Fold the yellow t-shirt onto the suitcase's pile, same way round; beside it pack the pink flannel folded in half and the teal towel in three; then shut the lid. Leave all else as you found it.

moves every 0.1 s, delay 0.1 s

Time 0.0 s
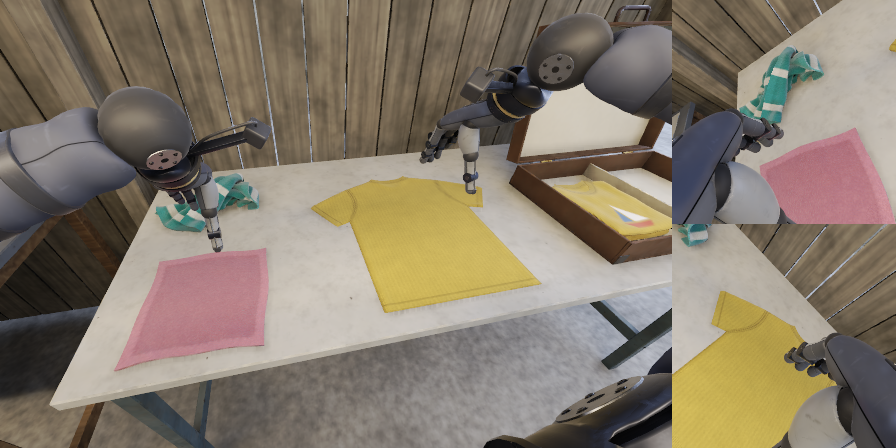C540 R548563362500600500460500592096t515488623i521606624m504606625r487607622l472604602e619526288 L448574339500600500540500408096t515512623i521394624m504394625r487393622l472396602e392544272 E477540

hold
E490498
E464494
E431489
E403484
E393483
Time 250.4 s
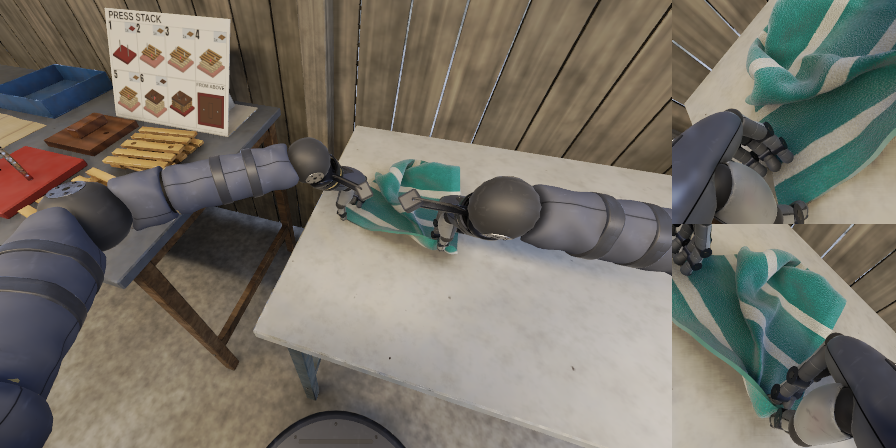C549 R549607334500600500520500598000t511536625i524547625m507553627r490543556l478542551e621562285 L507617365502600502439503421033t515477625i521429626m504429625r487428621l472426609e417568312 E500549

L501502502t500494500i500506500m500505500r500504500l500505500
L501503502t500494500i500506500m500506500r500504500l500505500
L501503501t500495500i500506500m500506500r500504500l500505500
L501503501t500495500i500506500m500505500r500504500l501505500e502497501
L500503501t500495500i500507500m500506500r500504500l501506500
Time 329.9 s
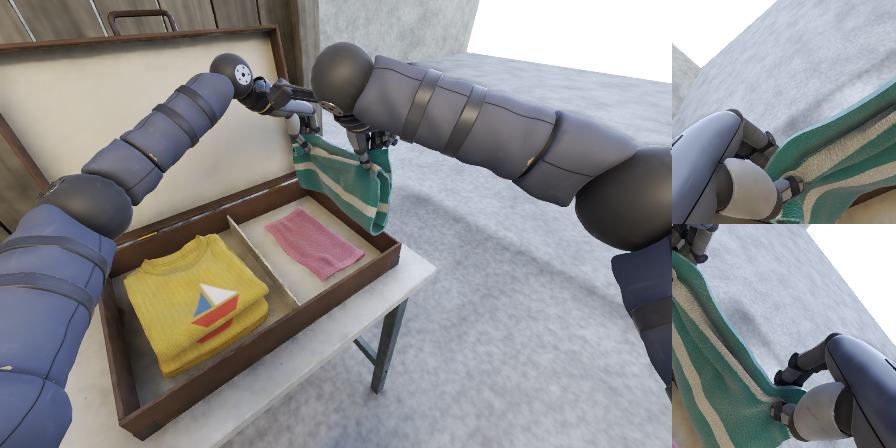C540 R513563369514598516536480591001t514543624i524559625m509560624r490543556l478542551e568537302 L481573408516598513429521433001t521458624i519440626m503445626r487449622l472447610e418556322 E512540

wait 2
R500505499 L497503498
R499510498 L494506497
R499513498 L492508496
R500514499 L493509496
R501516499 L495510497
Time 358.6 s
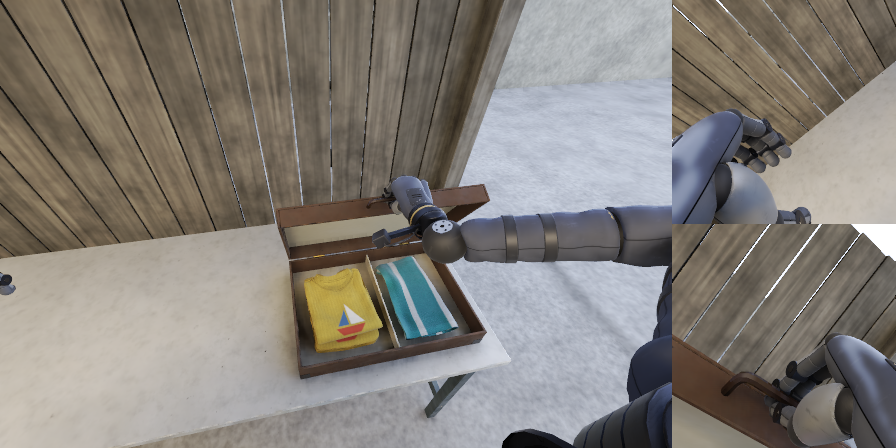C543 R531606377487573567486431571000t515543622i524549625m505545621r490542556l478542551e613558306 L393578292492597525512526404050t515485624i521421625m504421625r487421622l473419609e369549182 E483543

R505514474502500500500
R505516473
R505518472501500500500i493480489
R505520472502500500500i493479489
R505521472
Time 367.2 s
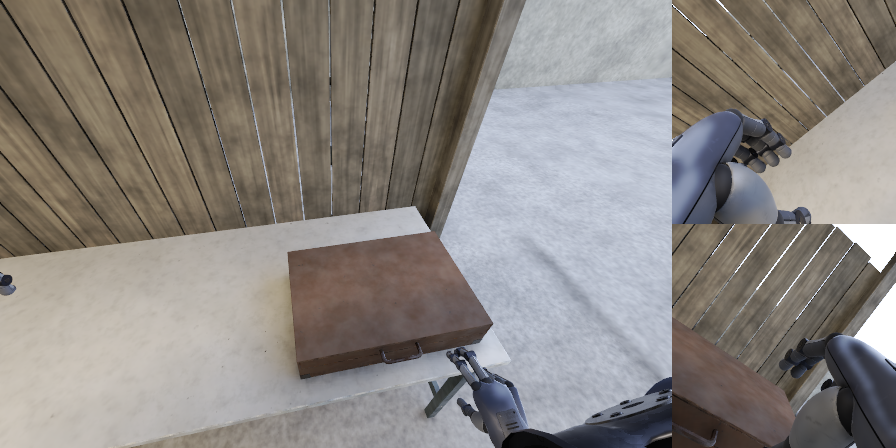C543 R560651299486571569486429569080t515499625i523594625m506594625r490540566l479539560e625583276 L393578292492597525512526404050t515485624i521421625m504421625r487421622l473419609e369549183 E483543

done
